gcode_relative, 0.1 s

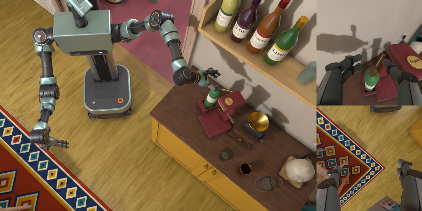R 659 -235 840, 0 0 -100, 0 100 0, 126, tips 0 -75 146, 12 74 147, -12 74 147. L 474 703 1208, -12 86 -49, 99 14 0, 49, tips 0 41 148, 12 -25 147, -12 -24 146. Camera 1044 303 2383, -36 6 -93, 9 100 3

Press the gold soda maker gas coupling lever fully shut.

T1 G91 G1 X-1.5 Y-0.6 Z-0.2
T2 G91 G1 X-1.5 Y-1.3 Z0.5 A0.0 B-0.1 C0.1 S35.0
T2 M100 (thumb) 0.0 -1.6 -0.8
